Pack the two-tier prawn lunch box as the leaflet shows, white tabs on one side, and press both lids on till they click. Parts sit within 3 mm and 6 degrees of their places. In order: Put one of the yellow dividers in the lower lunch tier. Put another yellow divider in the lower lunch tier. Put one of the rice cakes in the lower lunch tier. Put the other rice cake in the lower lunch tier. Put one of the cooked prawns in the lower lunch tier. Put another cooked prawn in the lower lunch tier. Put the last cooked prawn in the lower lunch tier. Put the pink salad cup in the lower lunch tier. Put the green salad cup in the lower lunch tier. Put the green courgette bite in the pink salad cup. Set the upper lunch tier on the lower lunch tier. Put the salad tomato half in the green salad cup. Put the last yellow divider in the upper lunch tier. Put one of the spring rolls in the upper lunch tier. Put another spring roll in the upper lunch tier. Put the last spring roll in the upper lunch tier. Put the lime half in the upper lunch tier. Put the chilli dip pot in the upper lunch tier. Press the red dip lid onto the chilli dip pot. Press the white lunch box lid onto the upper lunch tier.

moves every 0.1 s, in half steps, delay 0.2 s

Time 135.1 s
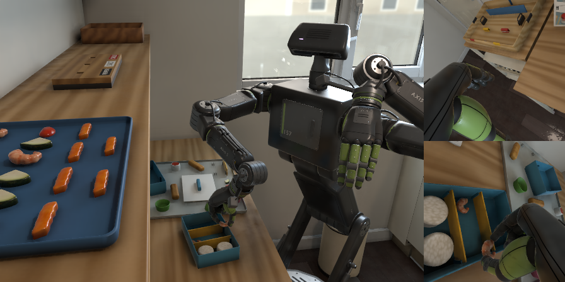C523 R512670477514598513410507544014t515527624i516568625m507543569r490541562l479540556e495601525 L575594421500600500542500591096t515512623i521394624m504394625r487393622l472396602e646587423

R483534496e501530502
R496540500e503544501
R499536503e504540500
R499528503e504536502
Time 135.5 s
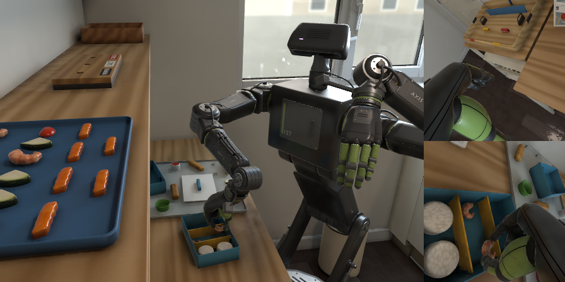C523 R508675476514598513410507543014t515527624i516568625m507543569r490541562l479540556e495604526 L575594421500600500542500591096t515512623i521394624m504394625r487393622l472396602e646587423

R501518502e504526502
R500514504e503518501
R499508503e503514501
Re503508498
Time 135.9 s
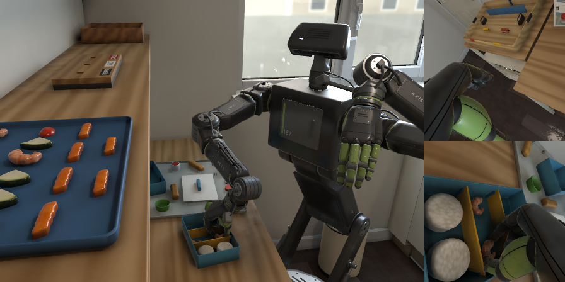C523 R508682475514598513410507543013t515528624i516568625m507543569r490541562l479540556e496612526 L575594421500600500542500591096t515512623i521394624m504394625r487393622l472396602e647587423

hold
hold
R502498503t501502500i500498500
Rt500501500i500499500
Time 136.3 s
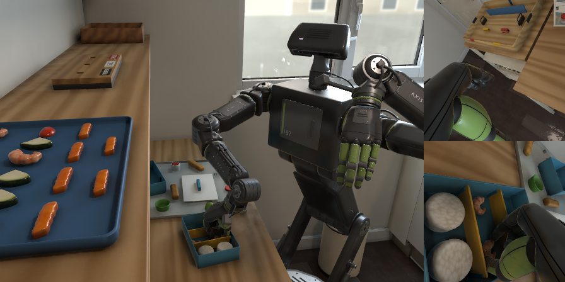C523 R508683475514598513410507543013t514528624i515568625m507543569r490541562l479540556e496613526 L575594421500600500542500591096t515512623i521394624m504394625r487393622l472396602e646587423

Rt500499500i500501500
hold
hold
Ri500499500
hold
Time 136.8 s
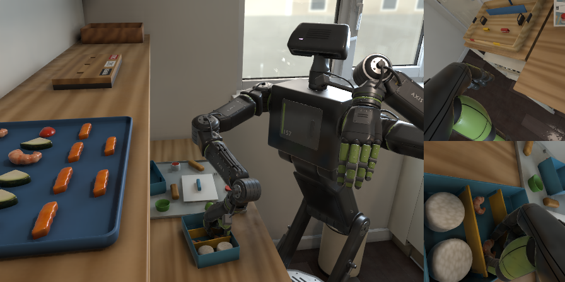C523 R508683476514598513410507543014t515528624i515570626m507543569r490541562l479540556e496613526 L575594421500600500542500591096t515512623i521394624m504394625r487393622l472396602e646587423

R501494502
R501478502t499498500e499478498
R501458502i500498499e498456494
R499446503i500499500e498444494
R500446504t500499500i500499500m500500502r500500502l500499501e500442496
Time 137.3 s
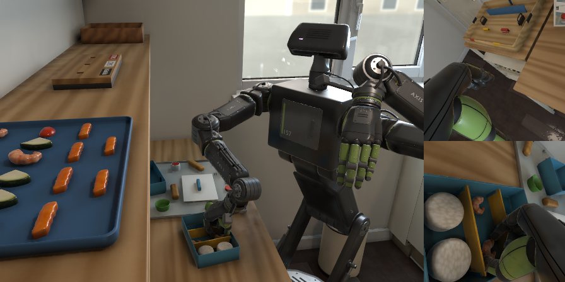C523 R508681476514598513410507543015t515527624i515570626m507543569r490541562l479540556e496612526 L575594421500600500542500591096t515512623i521394624m504394625r487393622l472396602e647587423

R499446503t501499500l500500502e502444499
R501452502m500500502r500499503l500499502e503458498
R501470502m499500502r500500502l500500502e503480498
Rm499500502
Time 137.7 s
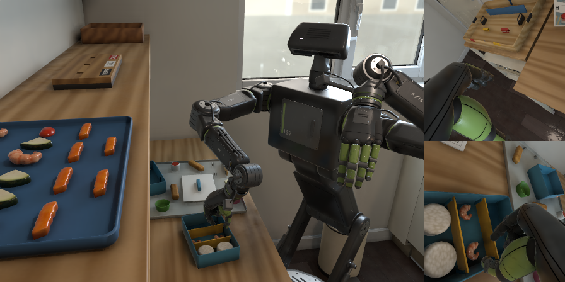C523 R508669475513598513410507543016t514526624i515569626m507543571r490541563l479540557e495597526 L575594421500600500542500591096t515512623i521394624m504394625r487393622l472396602e646587423

Rt500499501m500500502r500500501l500500501
hold
R500498504
hold
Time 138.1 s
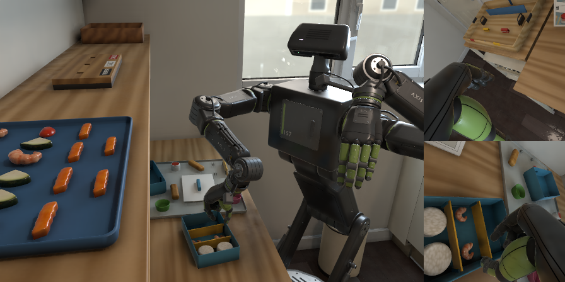C523 R508667475513598513410507543016t515525624i515569626m506543573r491541565l479539559e495596526 L575594421500600500542500591096t515512623i521394624m504394625r487393622l472396602e646587423

Rt505502500i500503500m500500502
Rt529515497i500522500m499500514r499499507l500500501
Rt547535485i501547492m497528545r498507532l500499514
Rt546552468i507559481m496581544r494547553l492521540
Rt519559457i510549474m499601515r493592533l483564537
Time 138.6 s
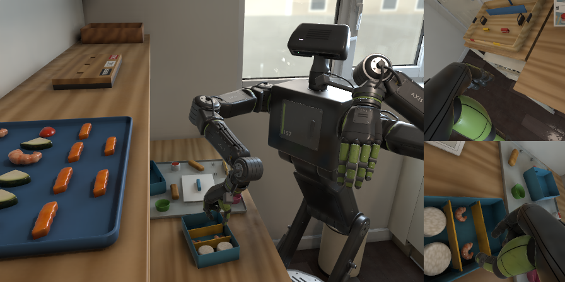C523 R508667476513598513410507543016t533532624i515582626m506542583r490539570l479539560e495596526 L575594421500600500542500591096t515512623i521394624m504394625r487393622l472396602e646587423

Rt494548462i509527480m501576486r495591501l481577513
Rt488527478i505511489m502532482l487560486
Rt493508494i501500501m501507494
Rt498493506i494478518m499480512r500494504l499507494
